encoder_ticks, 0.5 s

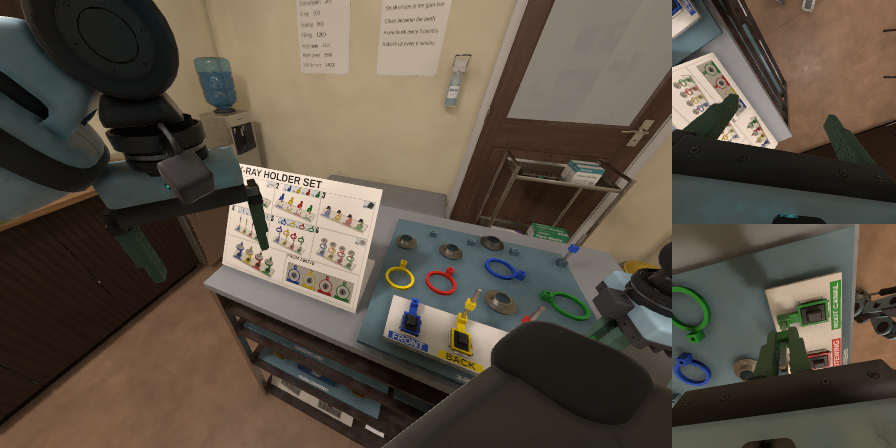R joints 86 138 -81 135 98 -69 -43, 144 -537 958, 0 0 -100, -65 76 0, 13. L joints 123 9 -66 91 101 -115 86, 432 5 1161, 0 0 -100, 0 100 0, 110. Torso joints 432. Base. Camera 178 -40 1357, 72 -37 -59, -45 -89 0
3028,3614,1127,3589,3158,1265,1563,13,3452,2152,1299,3079,3193,738,3026,110,432,0,0,2048

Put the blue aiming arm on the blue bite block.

3027,3622,1147,3589,3175,1252,1557,24,3452,2152,1299,3080,3193,738,3026,110,432,0,0,2048
